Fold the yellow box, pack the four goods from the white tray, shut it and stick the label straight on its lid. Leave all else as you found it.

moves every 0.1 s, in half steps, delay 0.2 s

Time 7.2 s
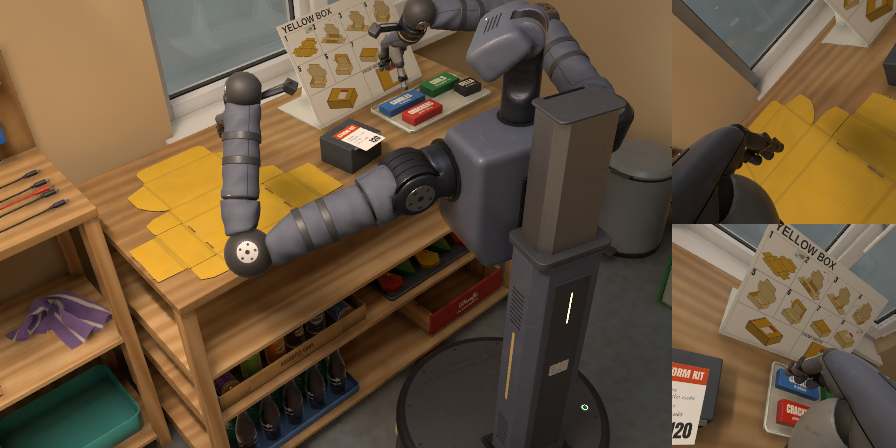C537 R524706664500600500461500592096t515488623i521606624m504606625r487607622l472604602e609678663 L440710594500600500539500408096t515512623i521394624m504394625r487393622l472396602e447719516

hold
R500494500 L500494500
R500482500e500484500 L500482500e500484500
R500468500e500466500 L500468500e500468500
R501454498e500456500 L502454499e500456500
R502446499e501452498 L502446499e498446499
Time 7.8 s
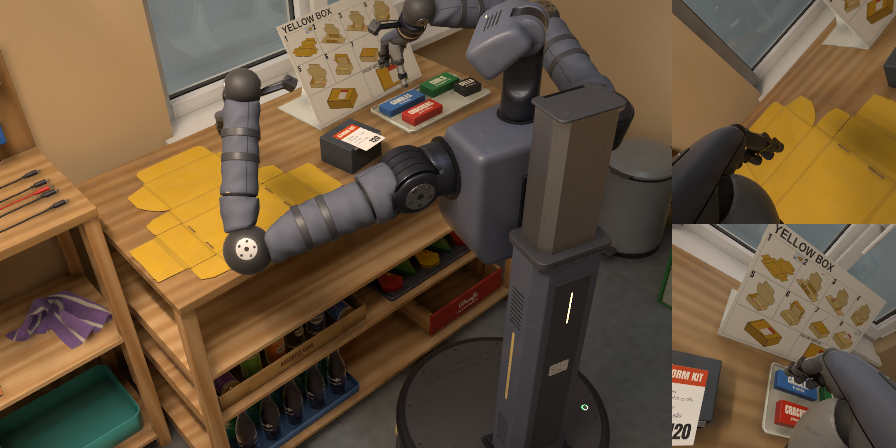C537 R524704664500600500461500592096t515488623i521606624m504606625r487607622l472604602e609676663 L440708594500600500539500408096t515512623i521394624m504394625r487393622l472396602e447717516

R500452500e501456498 L500452500e498450499
R500464500e500464500 L500464500e500464500
R500466500e500464500 L500464500e500464500
R500464500e500464500 L500464500e500464500
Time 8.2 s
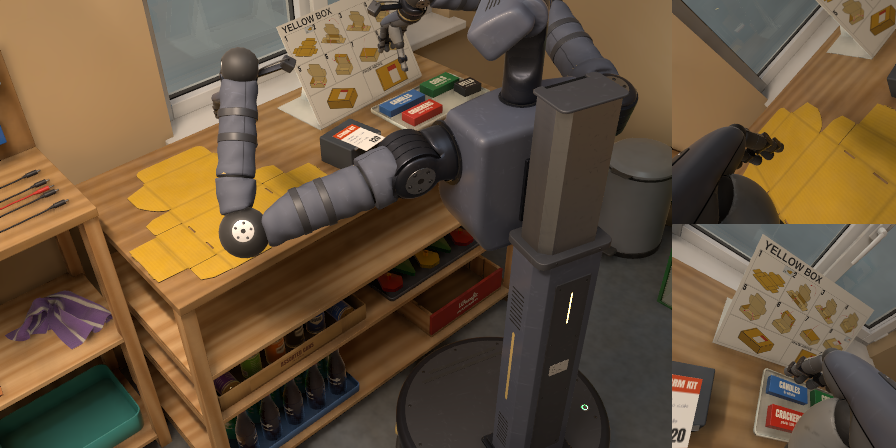C537 R524693664500600500461500592096t515488623i521606624m504606625r487607622l472604602e609666663 L441696594500600500539500408096t515512623i521394624m504394625r487393622l472396602e447706516

R502464501e500466500 L500466500e500466500
R502468501e499468502 L500468500e500468500
R500472500e501468502 L500470500e502472501
R500482500e501474502 L502480501e503484503
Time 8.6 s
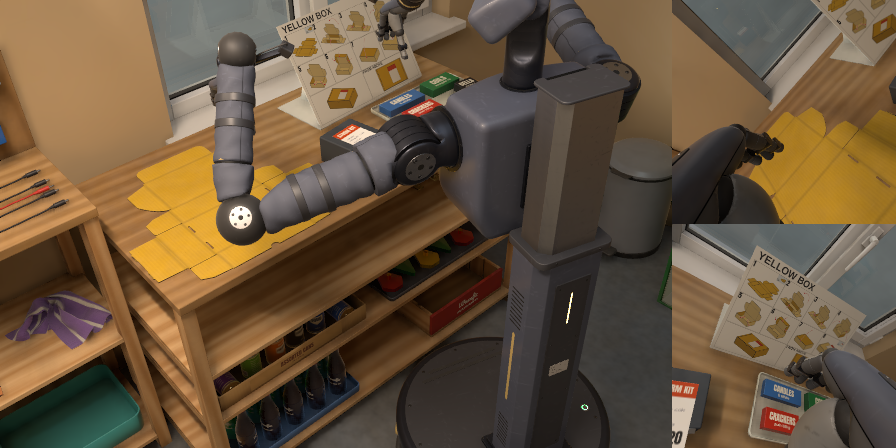C537 R524685664500600500461500592096t515488623i521606624m504606625r487607622l472604602e609659663 L440689594500600500539500408096t515512623i521394624m504394625r487393622l472396602e447698516

L502494501
hold
hold
hold
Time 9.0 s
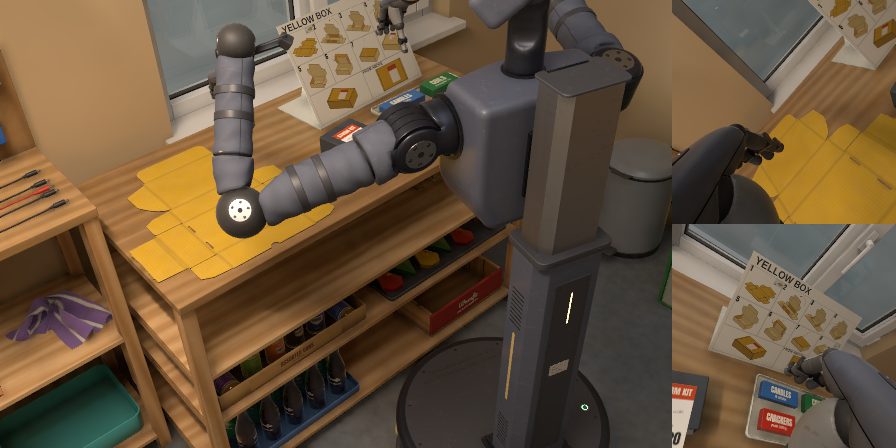C537 R524682664500600500461500592096t515488623i521606624m504606625r487607622l472604602e609654663 L441686594500600500539500408096t515512623i521394624m504394625r487393622l472396602e447695517

hold
B500500498
B500500492
B500500484
B500500475
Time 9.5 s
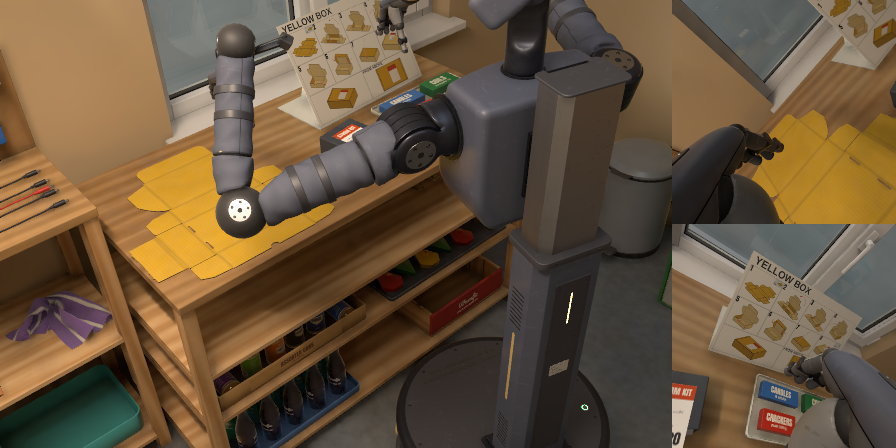C537 R524682664500600500461500592096t515488623i521606624m504606625r487607622l472604602e609654663 L441686594500600500539500408096t515512623i521394624m504394625r487393622l472396602e447695517

L501498502 B500500466
B500500458
R504500501 L501500502 B499500452
B499500445
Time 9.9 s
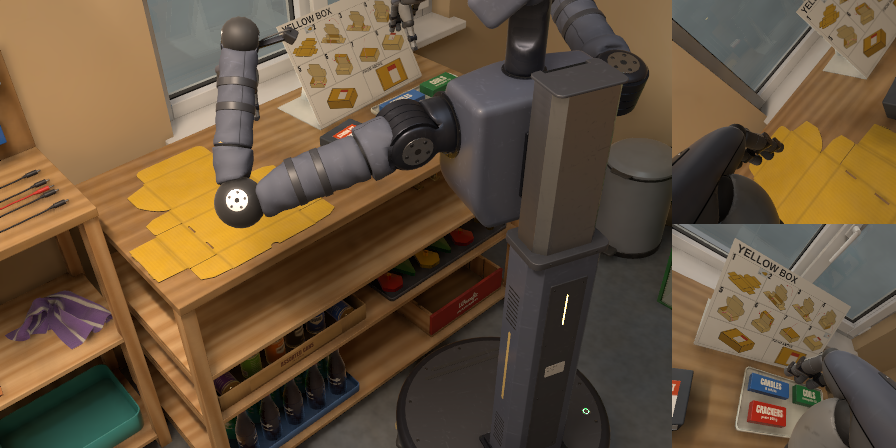C537 R532682668500600500468500595096t515488623i521606624m504606625r487607622l472604602e617654661 L444686604500600500532500405096t515512623i521394624m504394625r487393622l472396602e445695526

B500500439
R502498501 L502498501 B500500433
B500500429
B499500425
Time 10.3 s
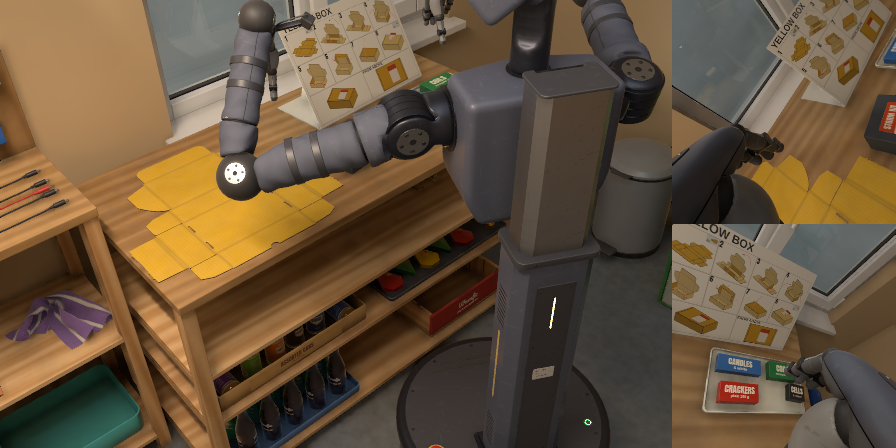C537 R550682673500600500481500598096t515488623i521606624m504606625r487607622l472604602e636654653 L453686623500600500518500402096t515512623i521394624m504394625r487393622l472396602e443694549

B499500422
L502498499 B500500419
B500500418
R502500501 B499500418
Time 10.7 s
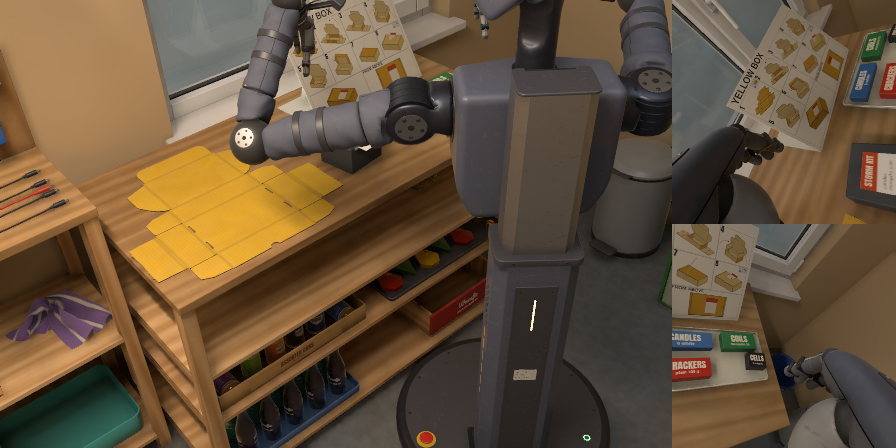C537 R582682677500600500506500600096t515488623i521606624m504606625r487607622l472604602e658654638 L476686652500600500493500400096t515512623i521394624m504394625r487393622l472396602e447694580

B499500418
B500500420
B500500422
B499500426
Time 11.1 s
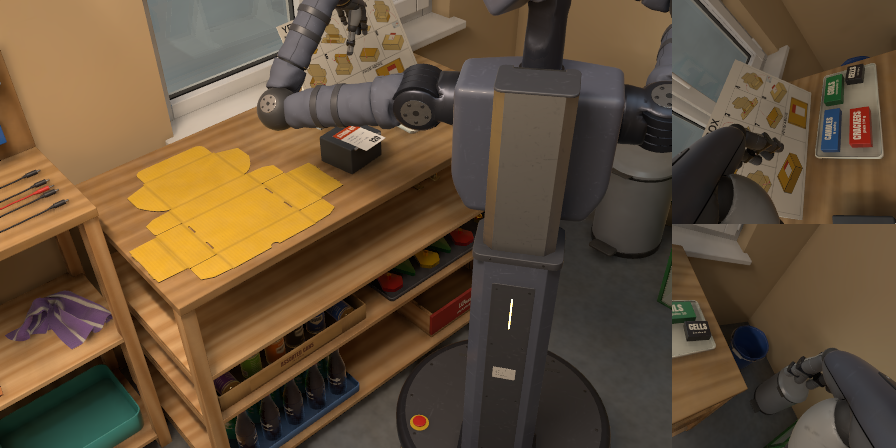C537 R615682673500600500531500595096t515488623i521606624m504606625r487607622l472604602e679654616 L506686675500600500469500405096t515512623i521394624m504394625r487393622l472396602e460694612

B499500429
B500500434
B500500440
B500500447
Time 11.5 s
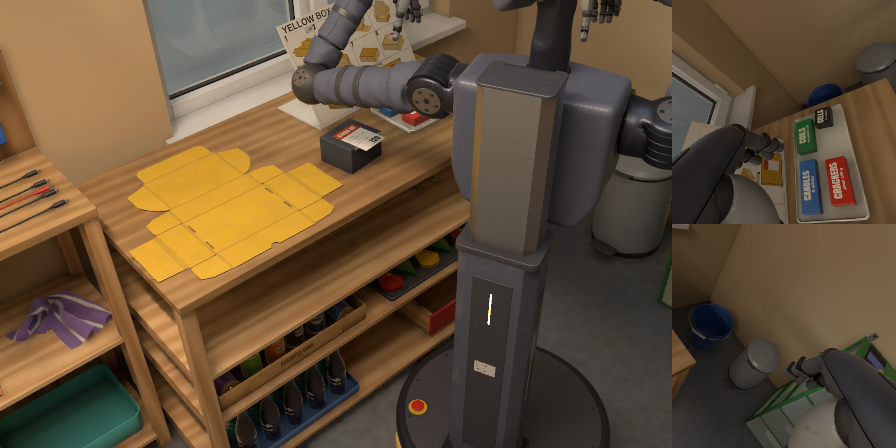C537 R642682662500600500552500586096t515488623i521606624m504606625r487607622l472604602e692654592 L537686689500600500448500415096t515512623i521394624m504394625r487393622l472396602e477694638

R498500501 L498500499 B500500454
L496500499 B500500461
B499500469
B499500477
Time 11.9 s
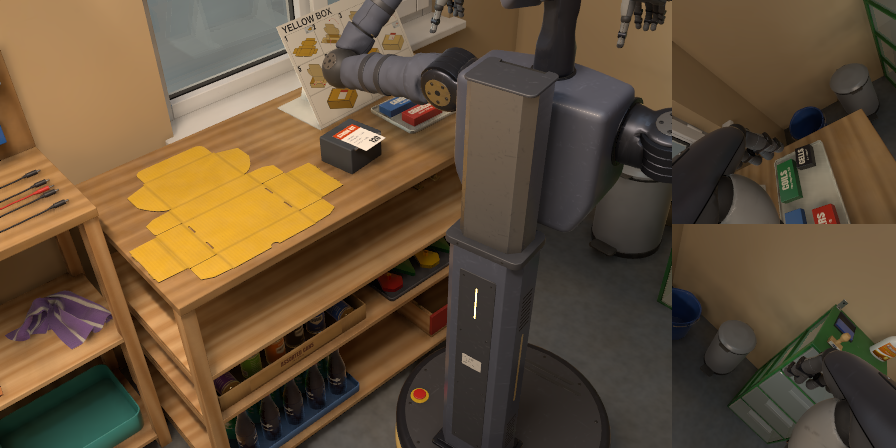C537 R661682650500600500565500576096t515488623i521606624m504606625r487607622l472604602e698654574 L561685694500600500434500424096t515512623i521394624m504394625r487393622l472396602e494694654

R498500499 L498500499 B500500485
R498500501 L496500499
B495500499
B485500500
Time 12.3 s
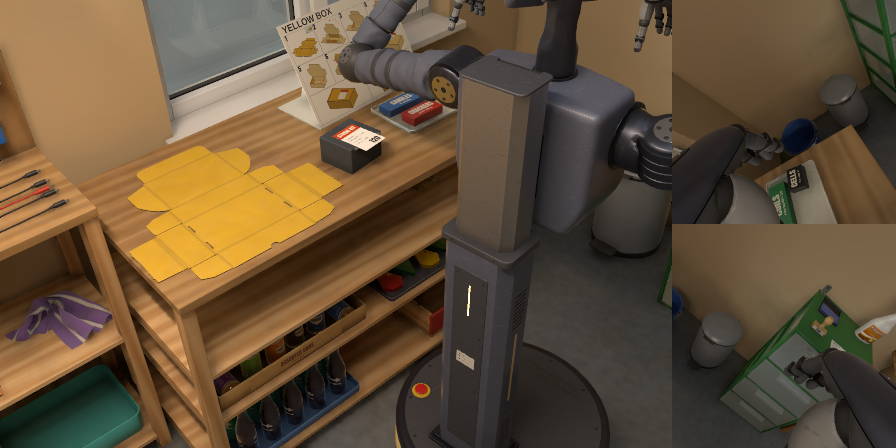C537 R668682644500600500571500571096t515488623i521606624m504606625r487607622l472604602e699654565 L572685695500600500429500430096t515512623i521394624m504394625r487393622l472396602e502694660

B473500500
B463500499
B453500499
L499498498 B446500498
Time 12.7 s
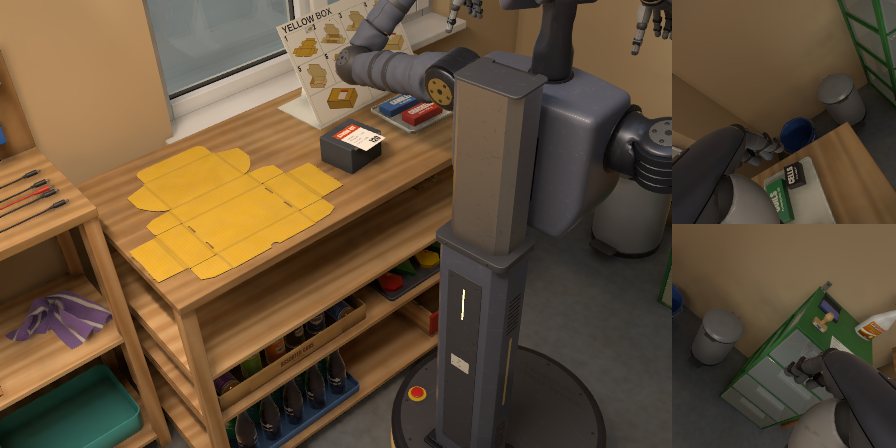C537 R664682641500600500571500570096t515488623i521606624m504606625r487607622l472604602e695654560 L568686692500600499429499430096t515512623i521394624m504394625r487393622l472396602e498695656

B440500498
B436500497
B434500497
B435500497
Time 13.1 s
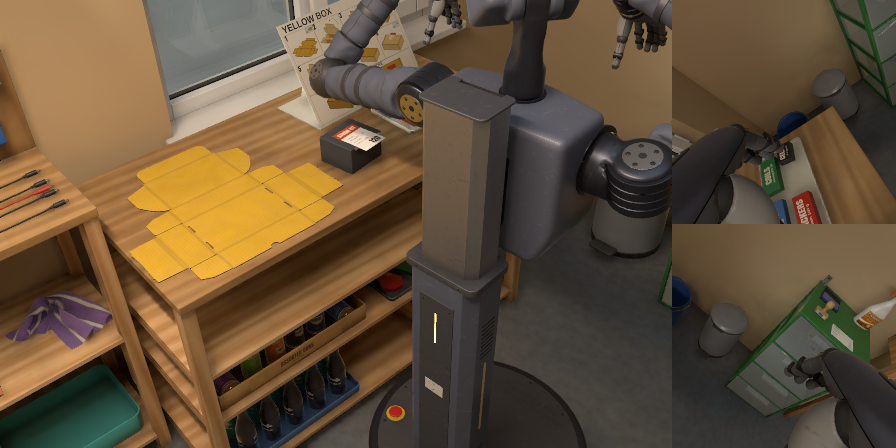C537 R648682624500600500571500570096t515488623i521606624m504606625r487607622l472604602e679654544 L552686675500600500428500430096t515512623i521394624m504394625r487393622l472396602e483695640

B438500498
B443500498
B449500498
B458500498
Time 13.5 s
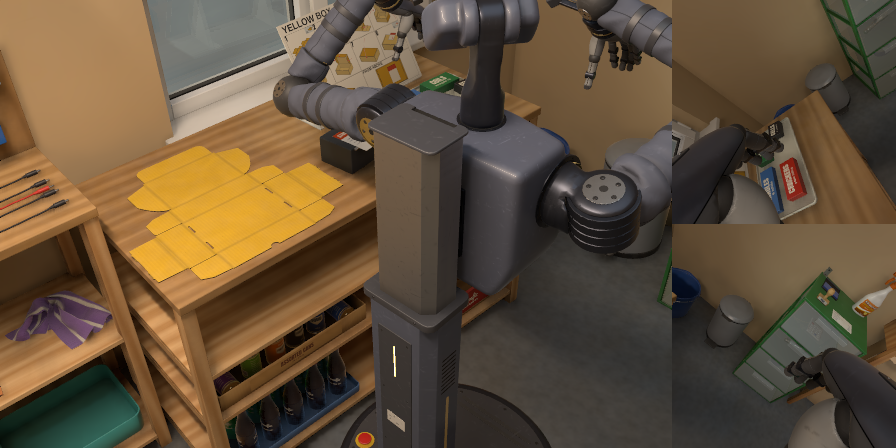C537 R628682603500600500572500570096t515488623i521606624m504606625r487607622l472604602e658654523 L533685655500600500428500431096t515512623i521394624m504394625r487393622l472396602e463695621

B468500499
B479500500
B490500500
B498500503
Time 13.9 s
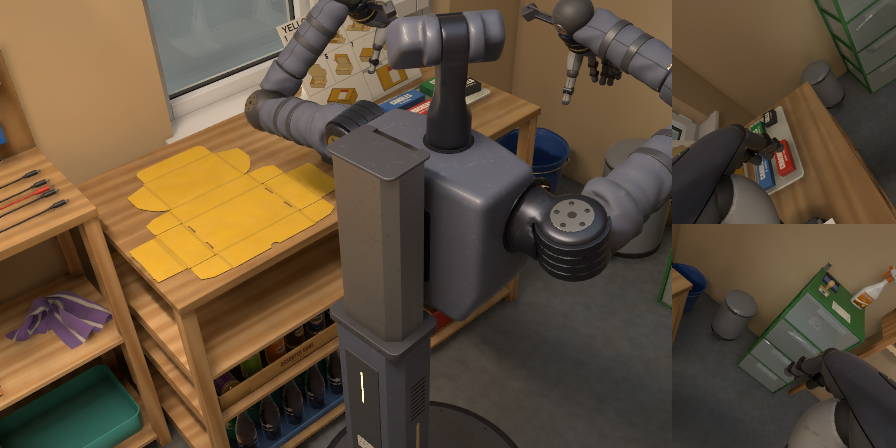C537 R615681589500600500572500569096t515488623i521606624m504606625r487607622l472604602e645654509 L520685642500600500428500431096t515512623i521394624m504394625r487393622l472396602e450695608

B501500509
B500500517
B500500524
R494498498 L494498498 B500500531
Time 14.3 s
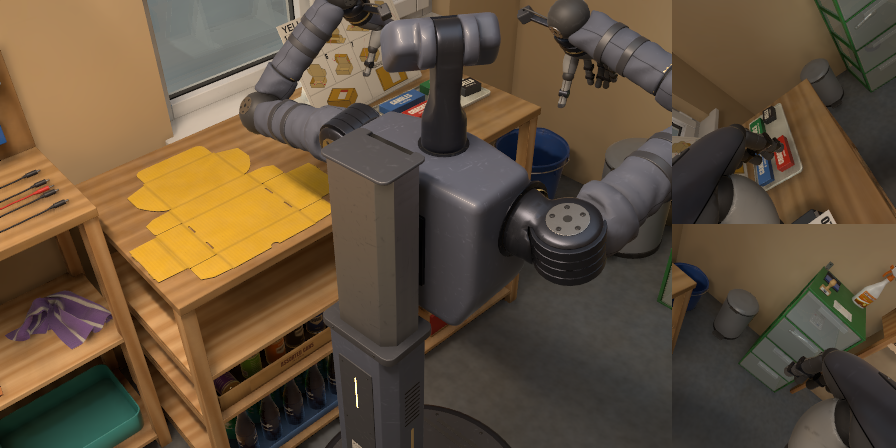C537 R613682589500600500571500570096t515488623i521606624m504606625r487607622l472604602e643654509 L517686640500600500428500430096t515512623i521394624m504394625r487393622l472396602e447695606

B500500537
R499500502 B500500543
L498500499 B500500549
B500500555
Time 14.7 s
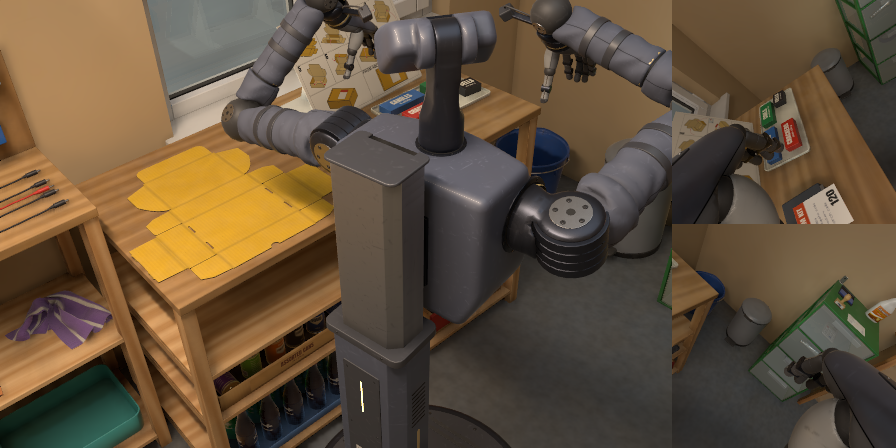C537 R603682596500600500565500576096t515488623i521606624m504606625r487607622l472604602e641654519 L503685639500600500435500424096t515512623i521394624m504394625r487393622l472396602e437695599

B500500560
R498500499 B500500565
B500500569
B500500573
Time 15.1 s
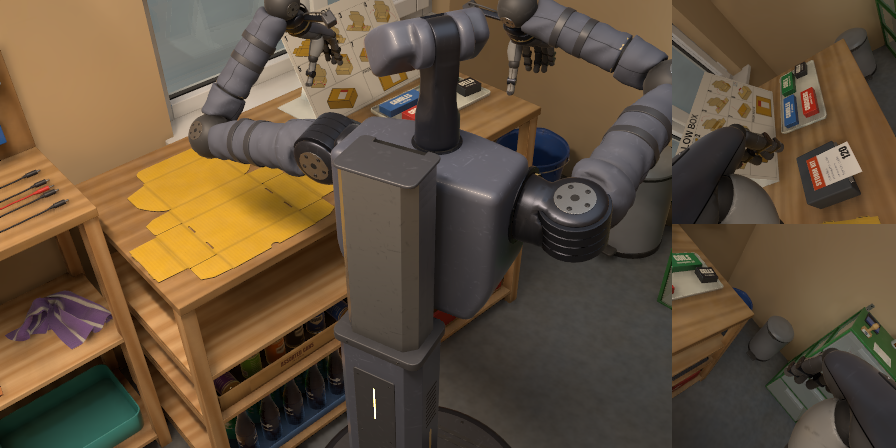C537 R585682607500600500552500586096t515488623i521606624m504606625r487607622l472604602e635654538 L479685633500600500448500415096t515512623i521394624m504394625r487393622l472396602e421695583

L499500498 B499500576
B499500579
R498498499 B500500581
B500500583
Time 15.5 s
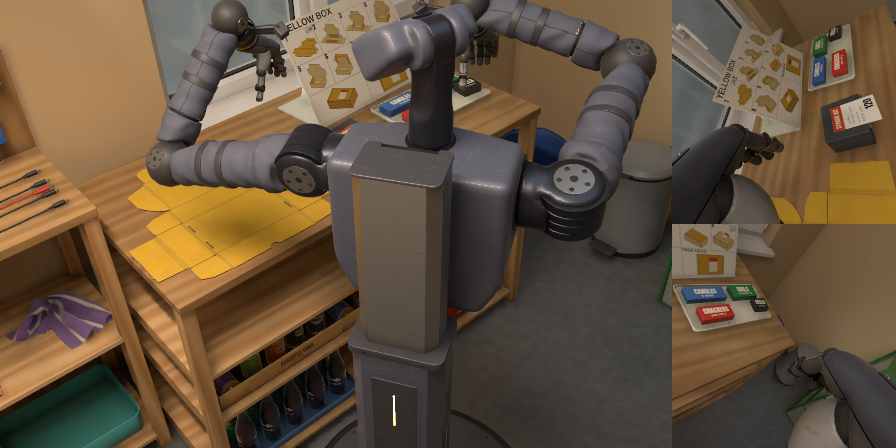C537 R558682617500600500532500595096t515488623i521606624m504606625r487607622l472604602e622654560 L449686620500600500468500405096t515512623i521394624m504394625r487393622l472396602e404695557

B500500584
B500500584
B500500583
B500500582
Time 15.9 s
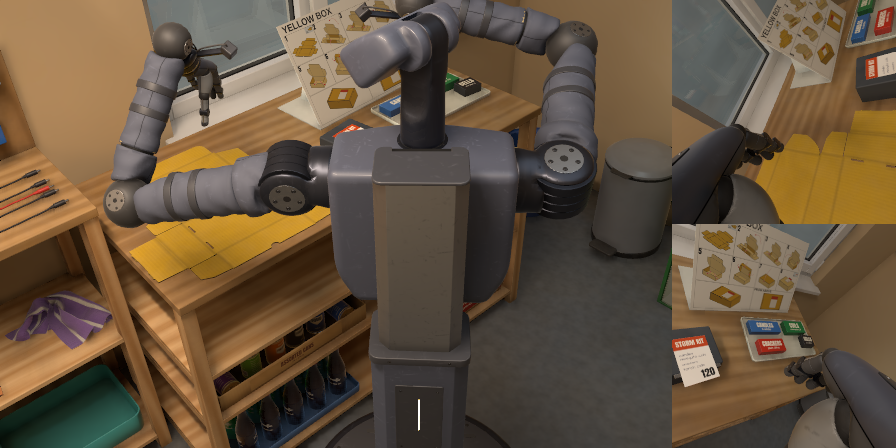C537 R525682622500600500507500600096t515488623i521606624m504606625r487607622l472604602e601654582 L420686596500600500493500400096t515512623i521394624m504394625r487393622l472396602e391695525

B500500581
B499500579
B499500576
R502500499 B500500572
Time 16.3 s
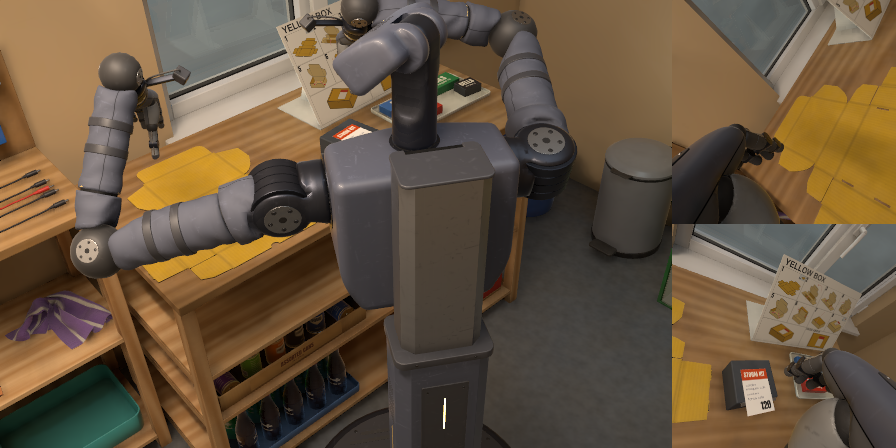C537 R493682617500600500482500598096t515488623i521606624m504606625r487607622l472604602e576653598 L397686567500600500518500402096t515512623i521394624m504394625r487393622l472396602e387695490

B500500568
B500500564
B500500559
B500500554
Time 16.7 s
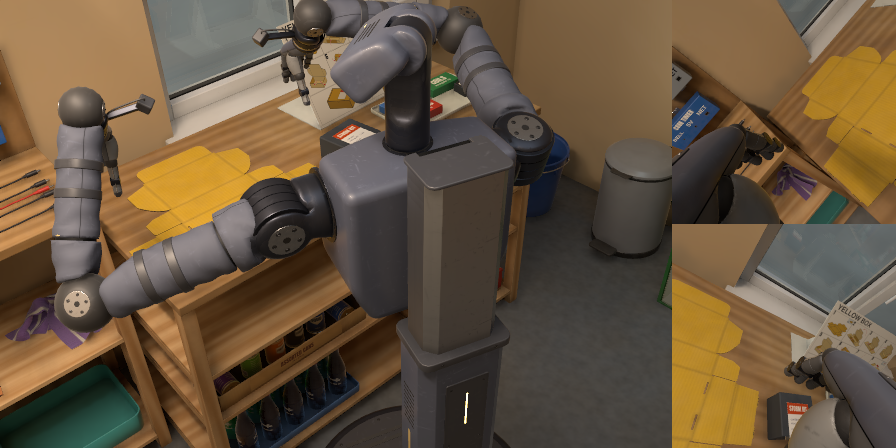C537 R469682608500600500463500593096t515488623i521606624m504606625r487607622l472604602e552654607 L385686540500600500537500407096t515512623i521394624m504394625r487393622l472396602e391695460

L501500502 B500500548
B500500541
R501500502 B500500535
B500500528
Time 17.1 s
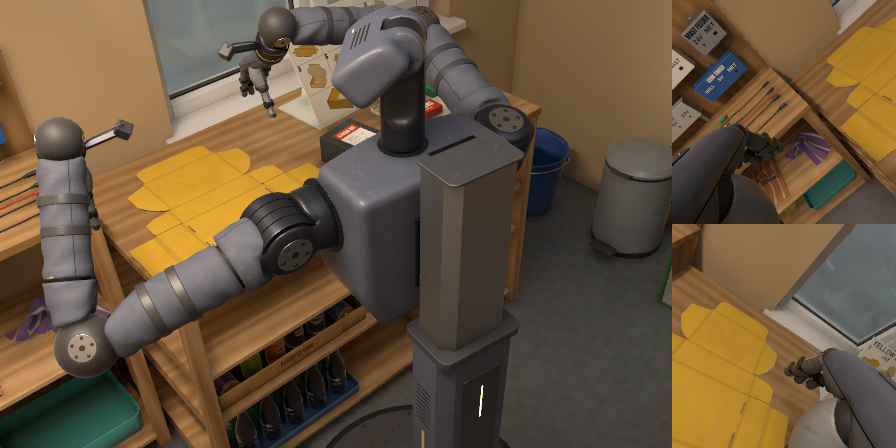C537 R449682596500600500447500585096t515488623i521606624m504606625r487607622l472604602e532654609 L378686514500600500552500415096t515512623i521394624m504394625r487393622l472396602e398695437

B500500521
R504500501 B500500514
L501498504 B500500508
hold
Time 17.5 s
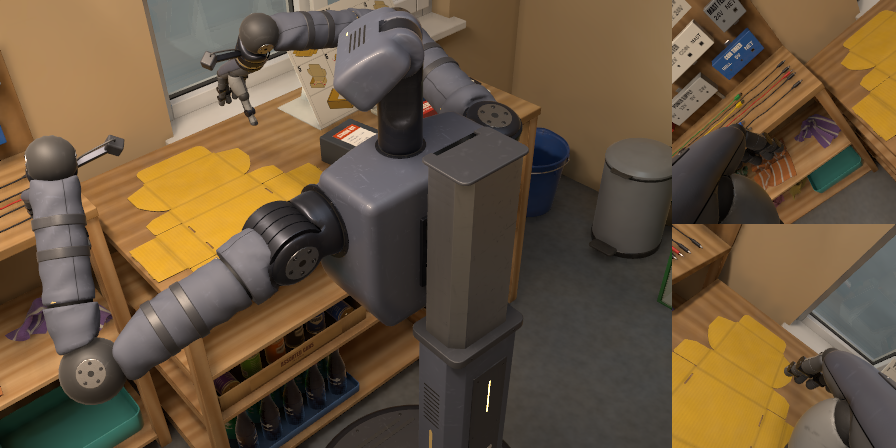C537 R439682588500600500438500579096t515488623i521606624m504606625r487607622l472604602e521654609 L377686499500600500561500421096t515512623i521394624m504394625r487393622l472396602e403695426

hold
hold
hold
hold
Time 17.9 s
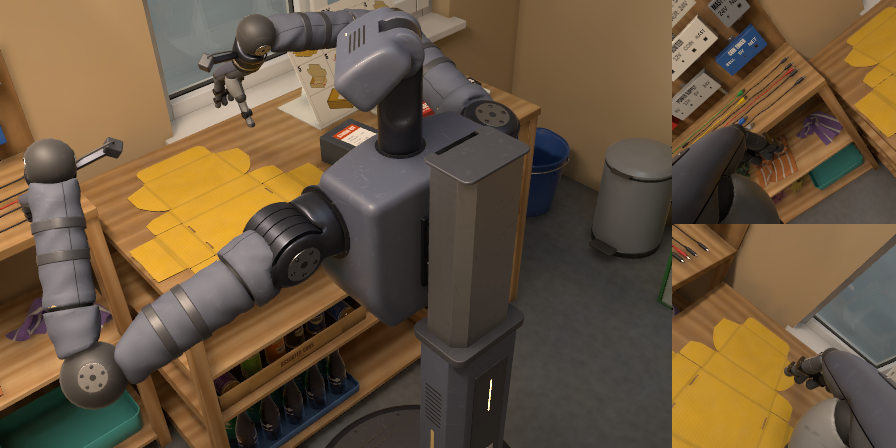C537 R438682587500600500437500578096t515488623i521606624m504606625r487607622l472604602e520654610 L377685497500600500562500422096t515512623i521394624m504394625r487393622l472396602e404695424

R499504496496500499500
R498508491492500500500
R495514486487498501500e501504502
R493520480481498501500e503502503
R493522473475498500500e503506503
R492526467469498500500e499508502
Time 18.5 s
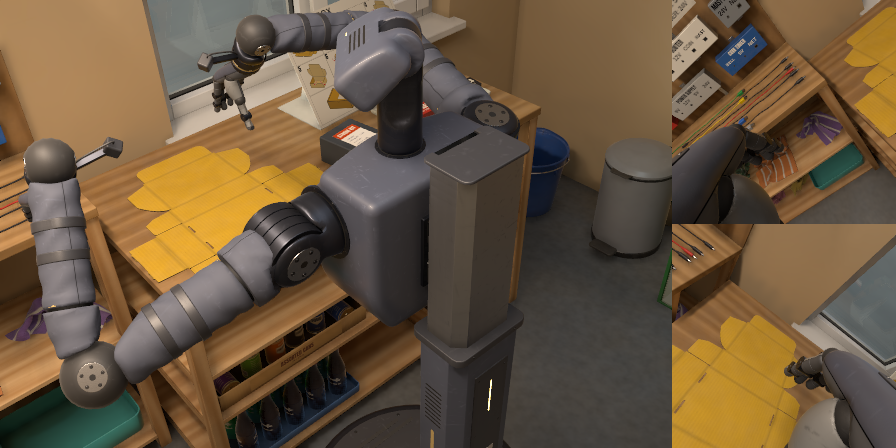C537 R437684585500600494437504577096t515488623i521606624m504606625r487607622l472604602e520655610 L377685497500600500562500422096t515512623i521394624m504394625r487393622l472396602e404694424

R492526461463500501500e503512505
R489526454457502499500e501514504
R488522449452504500500e501514504
R486516445446508500500e504518507
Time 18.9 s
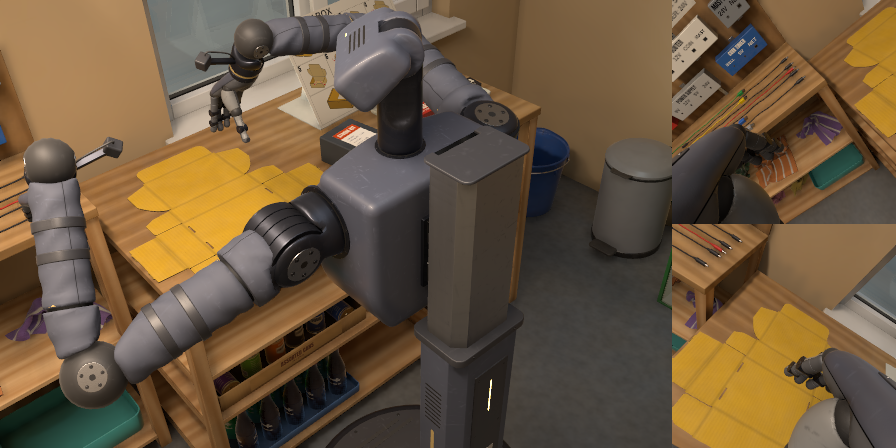C537 R435689577500596472436522574096t515488623i521606624m504606625r487607622l472604602e520656611 L377685497500600500562500422096t515512623i521394624m504394625r487393622l472396602e404694424

R484510442440512501500e504520507 L501500498
R482502442434514499500e506522508
R479492445430518498500e506524508
R471478453426524497500e506524508
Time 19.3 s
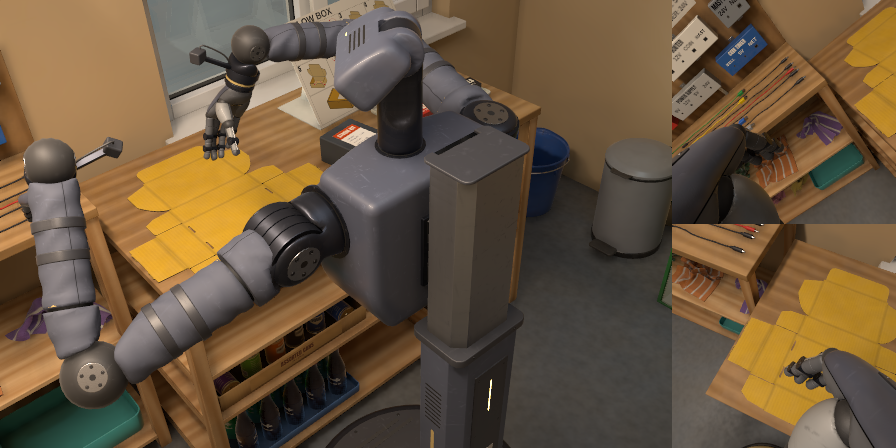C537 R432692563497577437440549563096t515488623i521606624m504606625r487607622l472604602e521660612 L377685497500600500562500422096t515512623i521394624m504394625r487393622l472396602e404695425

R464468464423530494500e503524505
R458460479419536493500e505522505
R451456497416540490500e510528509
R444452523412546487500e510530509
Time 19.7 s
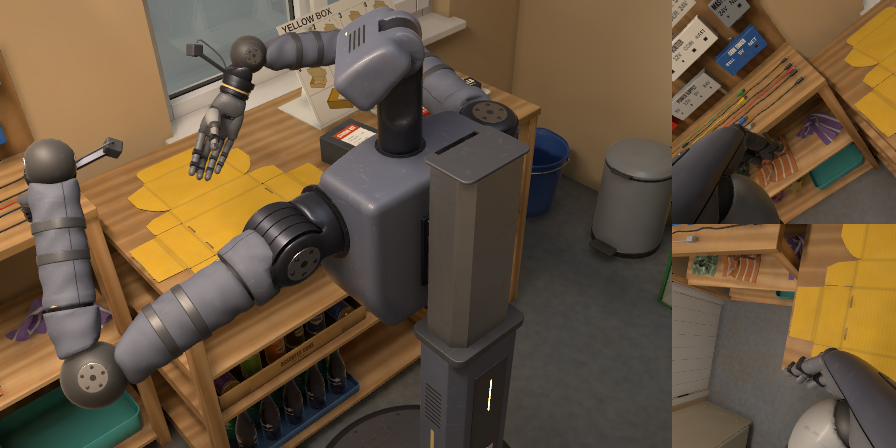C537 R425686551484533407450579537096t515488623i521606624m504606625r487607622l472604602e521665613 L377686497500600500562500422096t515512623i521394624m504394625r487393622l472396602e404695424

R438458548411550485500e509526506
R435468574410554480500e509532506
R433480598411558479500e509530506 Le500500500
R437502620412562475500e511530507
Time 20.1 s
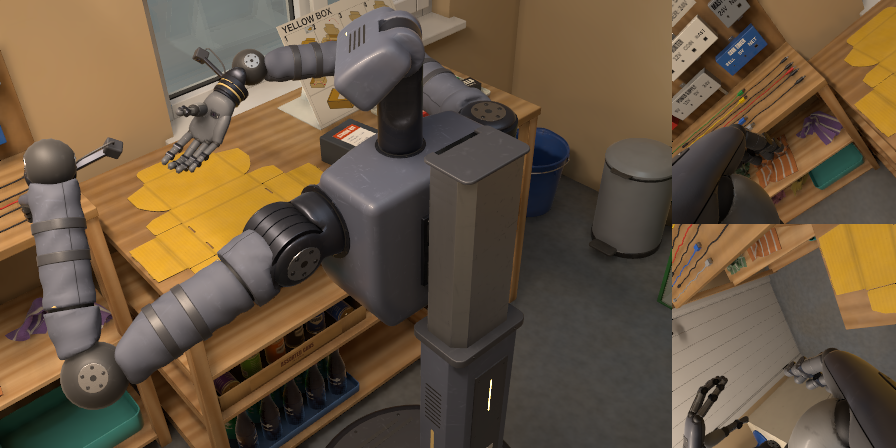C537 R411674556453475416463593493096t515488623i521606624m504606625r487607622l472604602e523670614 L377686497500600500562500422096t515512623i521394624m504394625r487393622l472396602e404695425

R446528641411564470500e511530505 Le501500498
R458552652411566470500e509528504
R473576656413568469500
R489590650415566467500
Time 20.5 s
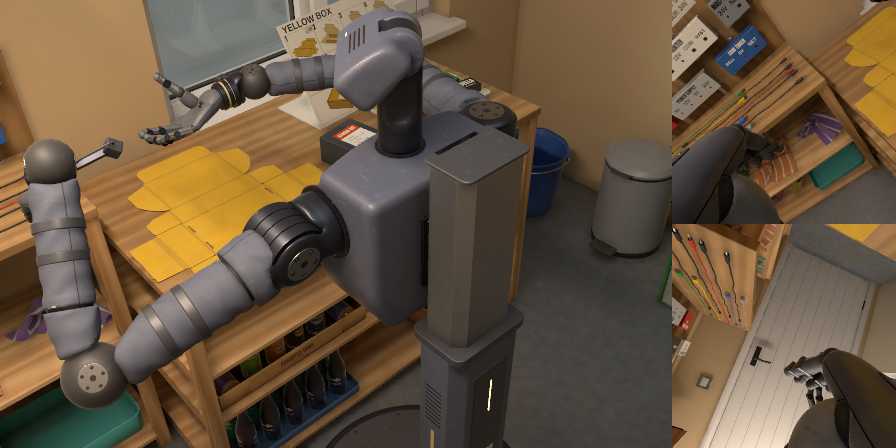C537 R397673584418448475466579449096t515488623i521606624m504606625r487607622l472604602e524677615 L377685497500600500562500422096t515512623i521394624m504394625r487393622l472396602e404695425

R502586635417564468500
R508570612422560473500e499508498
R509542583427554479500e489504495
R507520553428546481500e481492493
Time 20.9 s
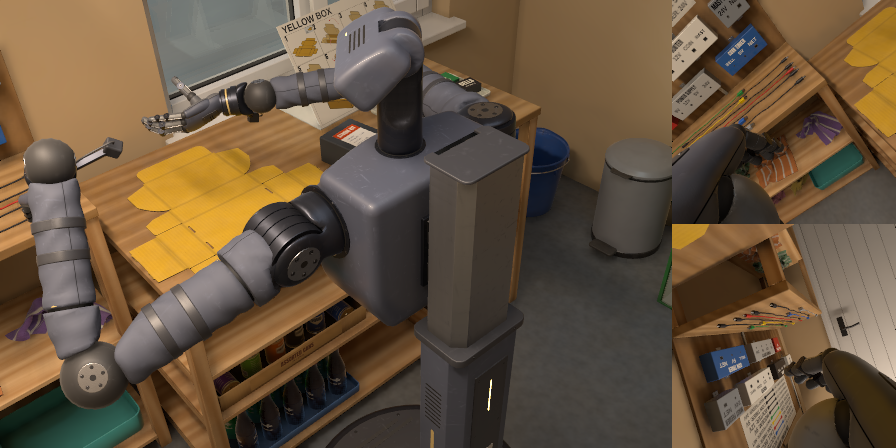C537 R393692619414476546449547428096t515488623i521606624m504606625r487607622l472604602e526682616 L377685497500600500562500422096t515512623i521394624m504394625r487393622l472396602e404695424

R503498528431540486500e480486491
R504490507433532487500e480486491
R508496500436528485500e480486491
R518508501438526484500e485492494
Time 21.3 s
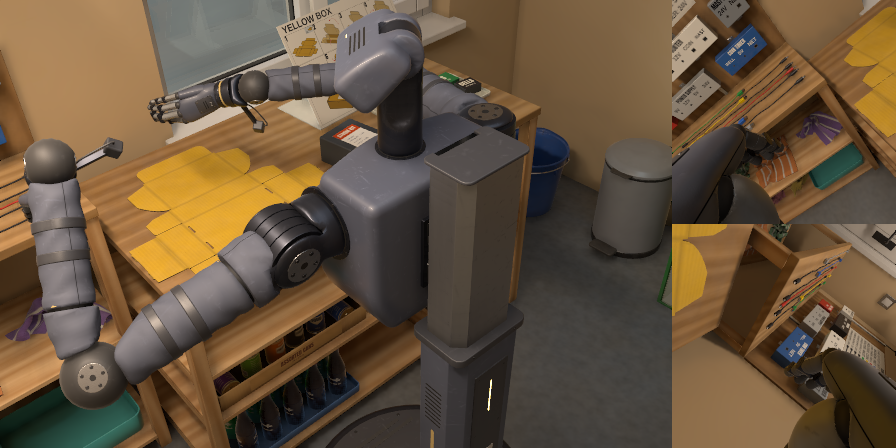C537 R396700634436521574427517433096t515488623i521606624m504606625r487607622l472604602e522681614 L377686497500600500562500422096t515512623i521394624m504394625r487393622l472396602e404695424

R532520511439524482500e498500499
R549536525439524480500
R564552542442524478500
R577564551443524479500
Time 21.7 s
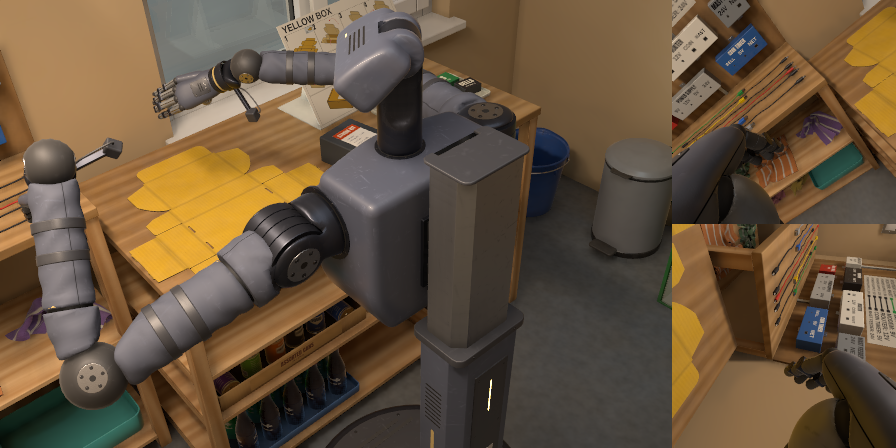C537 R401703634456562565416497446096t515488623i521606624m504606625r487607622l472604602e520679613 L377686497500600500562500422096t515512623i521394624m504394625r487393622l472396602e404695424

R587568554445522481500
R590566552449520482500
R585558545454516486500
R579550537462514488500
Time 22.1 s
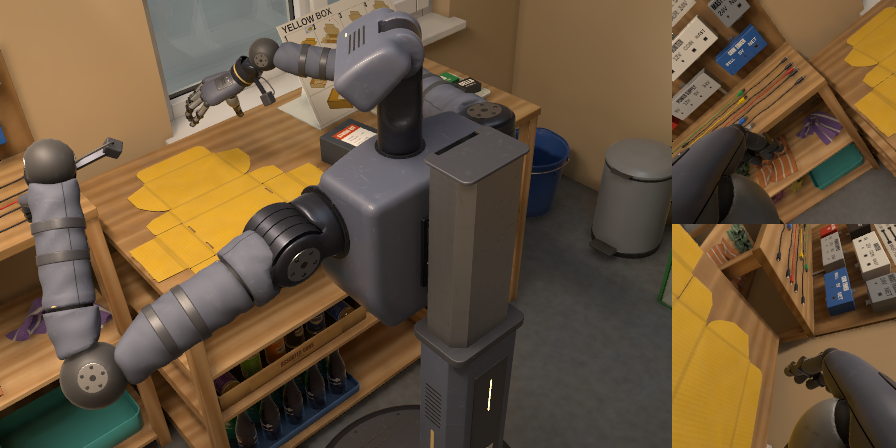C537 R415715642475587541408491463096t515488623i521606624m504606625r487607622l472604602e527684616 L377686497500600500562500422096t515512623i521394624m504394625r487393622l472396602e404695424

R569542528467512491500
R557532521473510493500
R543524516479506494500
R530516510484504498500
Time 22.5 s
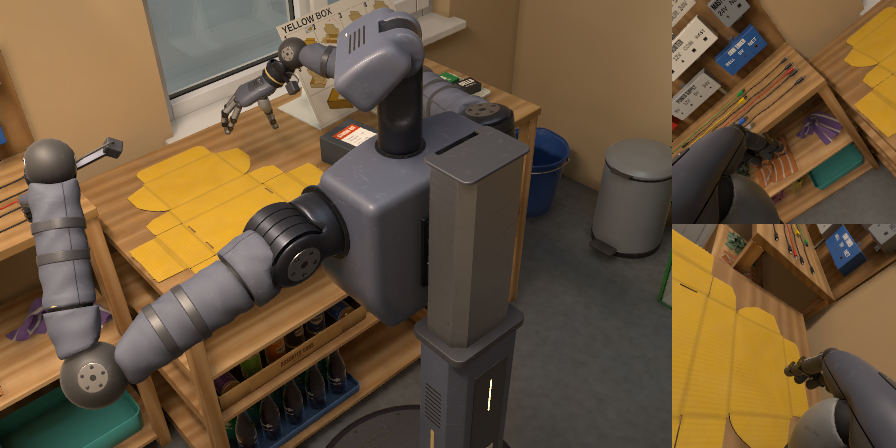C537 R436729650487599510403490479096t515488623i521606624m504606625r487607622l472604602e535690618 L377685497500600500562500422096t515512623i521394624m504394625r487393622l472396602e404695424

R517508505 L500500500
R508502502498502499500
hold
hold
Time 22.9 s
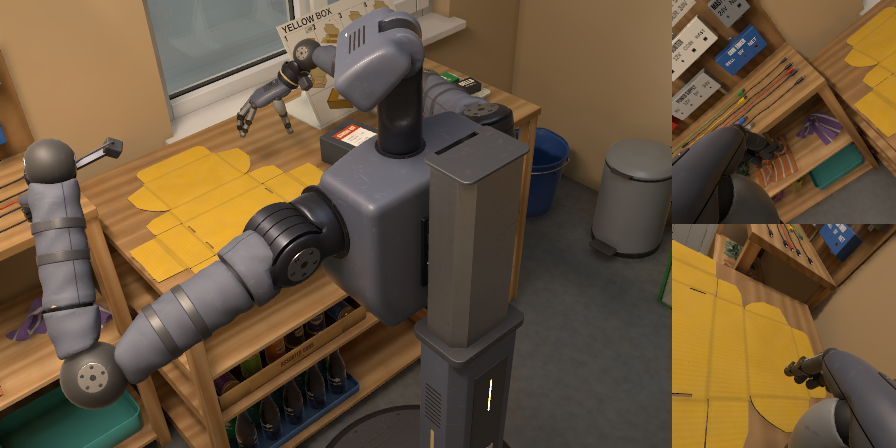C537 R442733652489599499402489483096t515488623i521606624m504606625r487607622l472604602e538693618 L377686497500600500562500422096t515512623i521394624m504394625r487393622l472396602e404695424

hold
hold
Ri499500500m500493500r500499500
Ri497500500m500467494r500480501l501492504
Ri495500500m501445473r501448487l503463506
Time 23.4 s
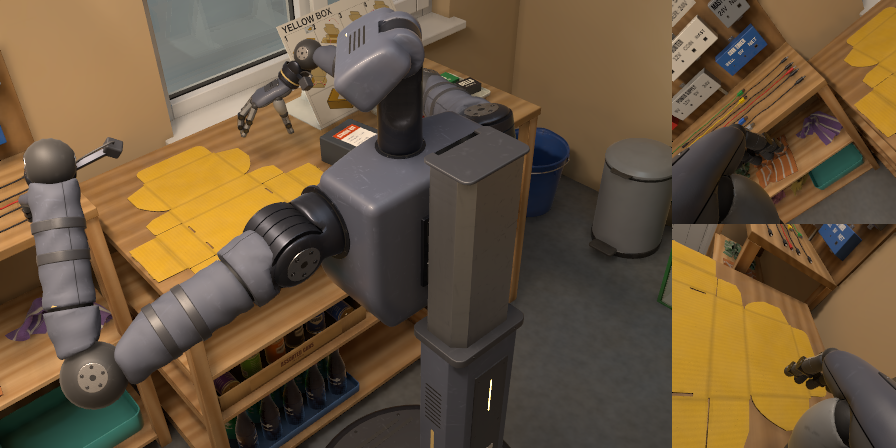C537 R443733652489599498402489484096t515488623i521606624m504606625r487607622l472604602e538693618 L377685497500600500562500422096t515512623i521394624m504394625r487393622l472396602e404695424

Rm502451457r502439457l507440486
Ri497500500m502475462r502461448l506449460
Rr502488463l506477456
Rm500498493r501499489l501496476
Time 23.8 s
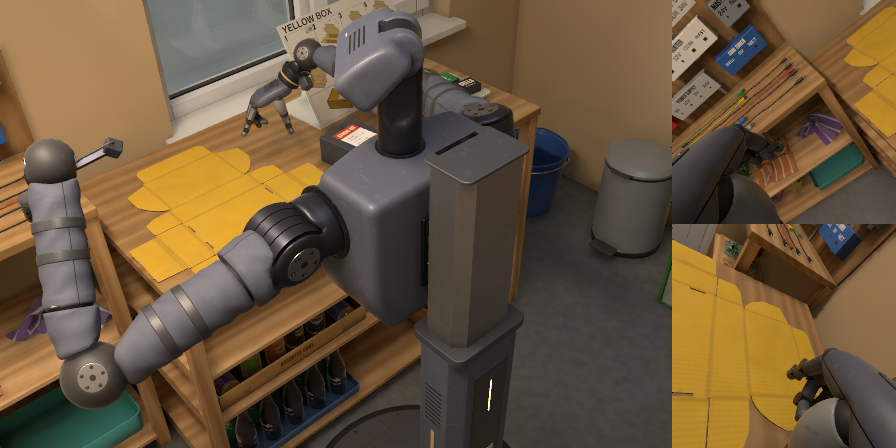C537 R443733652489599498402489484072t515488623i516604624m505546590r489544592l475549598e538693618 L377685497500600500562500422096t515512623i521394624m504394625r487393622l472396602e404695424

Rm500500495r500500498l500500492
Rm500500496r500500498
Rl500500498 L499502502
Rr500500498l500500498 L497506505501504498500
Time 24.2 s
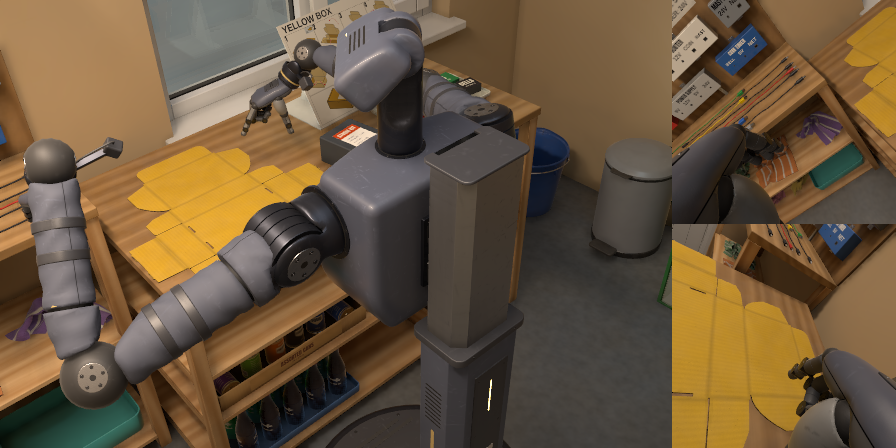C537 R443733652489599498402489484072t515488623i515605624m506543576r490540569l479538563e538693618 L377685497500600500562500422096t515512623i521394624m504394625r487393622l472396602e404695424

Rl500500498 L494510509503508495500e498510508
L490518516504510493500e496518514
L488524524504512491500e496522515
Rl500501499 L484530529506516491500e495522519
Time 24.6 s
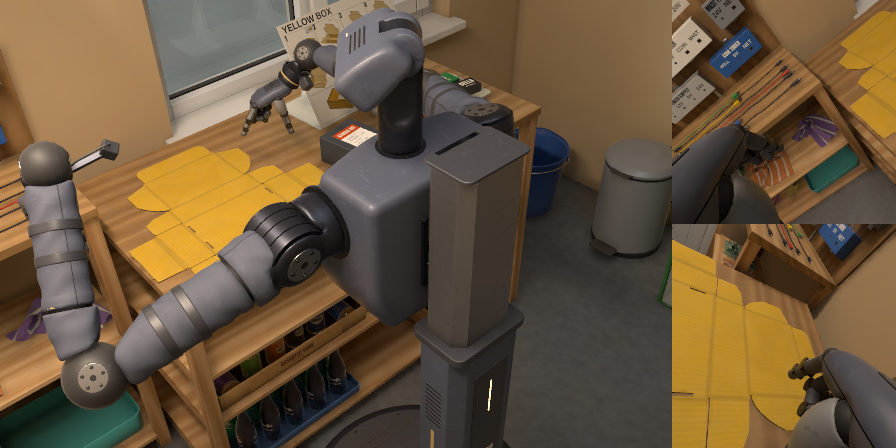C537 R443733652489599498402489484072t515488623i515605624m506544574r490540567l479538561e538693618 L376687499503600501559499419096t515512623i521394624m504394625r487393622l472396602e404696425

L484536537507522489500e493526525
R500500500 L484540545509524488500e491528533
L483544556511526488500e490530539
L485550566513528489500e488530544
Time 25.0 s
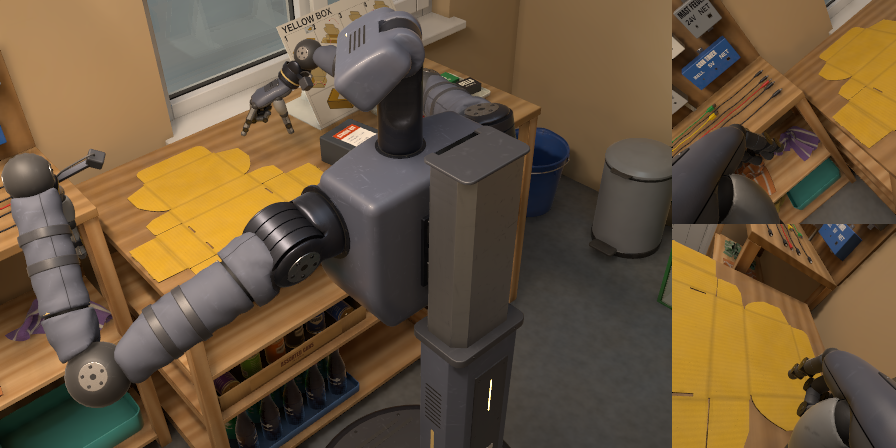C537 R443733652489599498402489484072t515488623i515605624m506544574r490540566l479539560e538693618 L373694506511599504547499412096t515512623i521394624m504394625r487393622l472396602e403700429

L488552576513530489500
R502500501 L494552585515532491500e487528557
L498552595516532494500e486522560
L502552602516534496500e485516566
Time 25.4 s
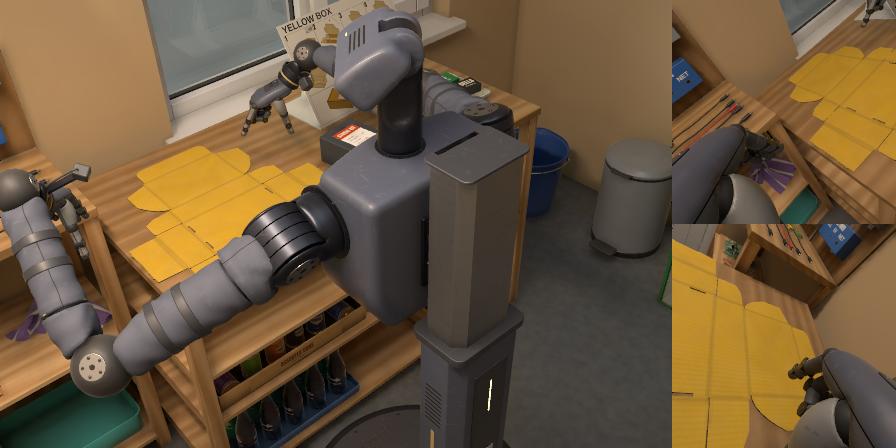C537 R443733652489599498402489484072t515488623i515605624m506544574r490540566l479539560e538693618 L370705521522597510527503404096t515512623i521394624m504394625r487393622l472396602e400706439

R498500499 L507552605515532500500e486510571
L513550609514532504500e488506571
L517546610513530505500e487498573
L519542608510528509500e487490573
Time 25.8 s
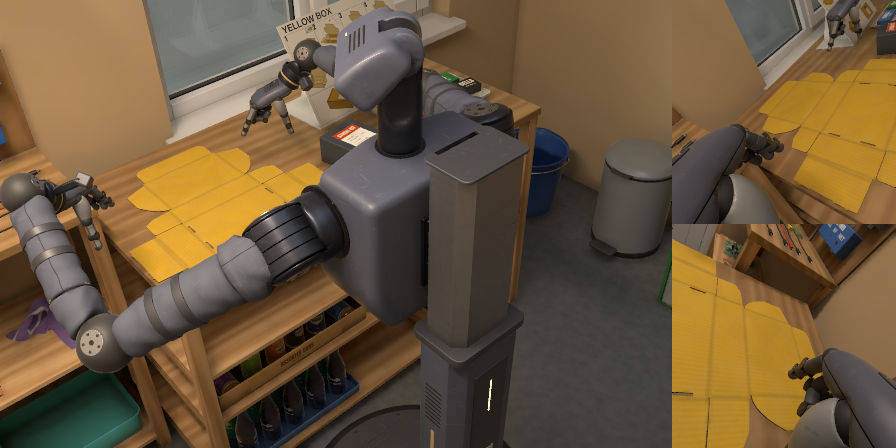C537 R443733652489599498402489484072t515488623i515605624m506544574r490540566l479539560e538693618 L372717544527595513502513401096t515512623i521394624m504394625r487393622l472396602e397710454

R502498501 L520538605509528513500e489482574
L518534596509526515500e492478570
L516528589508522517500e495476567
L512524580507520520500e496474561
